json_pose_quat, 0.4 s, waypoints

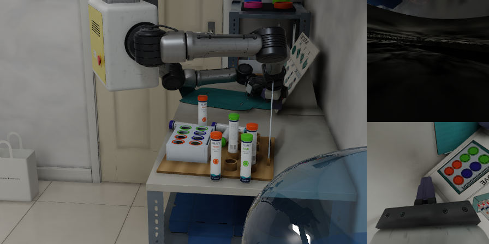R 612 -19 901, 30 27 -91, 65 64 40, 0. L 666 141 887, 30 -86 -40, 95 29 9, 0. Base. Camera -374 -1730 1528, 31 89 -34, 94 -33 0
{"right": {"position": [0.612, -0.019, 0.901], "rotation": [0.091, 0.380, 0.902, 0.186], "gripper": 0.000}, "left": {"position": [0.666, 0.141, 0.887], "rotation": [0.460, 0.517, 0.659, -0.294], "gripper": 0.000}, "base": [0.000, 0.000, 0.000]}

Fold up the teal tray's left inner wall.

{"right": {"position": [0.593, -0.025, 0.910], "rotation": [0.093, 0.380, 0.901, 0.188], "gripper": 0.005}, "left": {"position": [0.664, 0.141, 0.874], "rotation": [0.452, 0.517, 0.665, -0.292]}, "base": [0.000, 0.000, -0.001]}
